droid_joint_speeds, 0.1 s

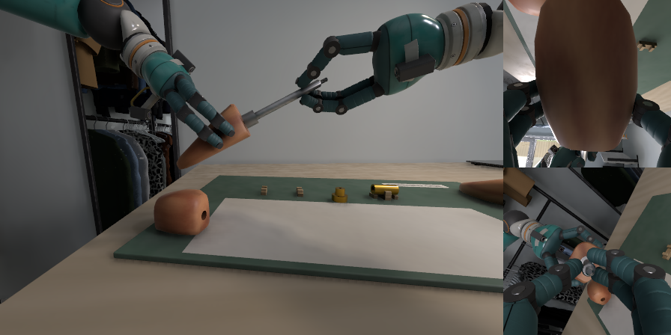R joints 156 94 -137 131 64 14 170, 491 -88 212, 41 88 -24, 52 -44 -73, 5, tips 0 -13 145, 12 8 146, -12 11 147. L joints 128 76 -94 110 -42 44 39, 494 44 144, -2 -72 -70, 100 -3 0, 75, tips 0 47 145, 12 -46 146, -12 -43 146. Torso joints 346. Base. Head 0 10. Camera 183 0 143, 98 0 -18, 0 -100 0

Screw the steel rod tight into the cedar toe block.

[-0.84, -0.31, 0.42, -0.72, -0.87, 1.42, -1.21, 0.86, 0.000, -0.051, 0.001, 0.000, 0.067, -0.001, 0.000, 0.049, 0.000, -0.01, 0.01, 0.00, 0.00, 0.00, 0.00, -0.01, 0.53, 0.000, 0.000, 0.000, 0.000, 0.000, 0.000, 0.000, 0.000, 0.000, 0.000, 0.000, 0.000, 0.00, 0.00, 0.00]
